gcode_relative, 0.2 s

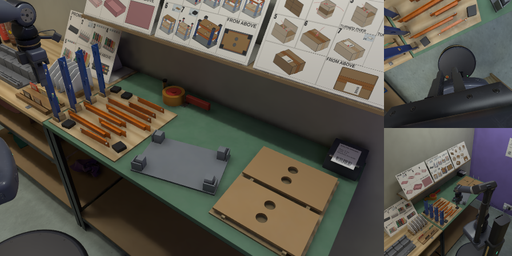R 342 127 299, 0 -1 -100, 23 -97 1, 20. Base. Camera 272 -906 817, 43 66 -62, 84 -54 2

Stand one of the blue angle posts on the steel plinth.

G91 G1 X-9.1 Y45.6 Z-3.2 A0.2 B0.2 C2.1 S20.5
